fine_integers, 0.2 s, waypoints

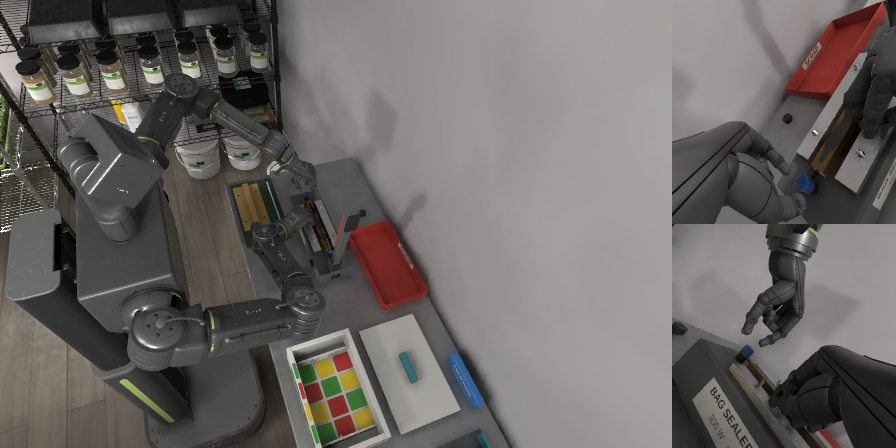R 486 179 926, 51 29 -81, 70 41 59, 0, tips 11 49 99, 18 43 106, 3 45 104, -11 39 102, -23 40 92. L 520 273 955, 0 0 -100, -93 35 0, 13, tips 13 -21 104, 13 -57 105, 5 -37 62, -8 -34 56, -18 -33 50. Base. Camera 232 -575 1978, 26 54 -80, 93 -35 7
48628,17904,92637,13601,23572,7590,0,1148,4850,9932,1802,4339,10577,274,4460,10414,-1095,3896,10243,-2336,3981,9183,51960,27350,95542,-17818,25818,30,1283,1275,-2133,10403,1274,-5674,10521,528,-3677,6239,-841,-3386,5578,-1815,-3277,5036,0,0,0

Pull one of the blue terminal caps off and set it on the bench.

48808,17872,91631,13714,23678,7456,0,1199,3952,10231,1808,4138,10474,352,4208,10416,-1033,3783,10234,-2268,3952,9162,52103,26755,95738,-17943,25765,-4,1319,1276,-2064,10406,1294,-5662,10523,591,-3676,6252,-845,-3390,5607,-1786,-3282,5004,4,2,-1
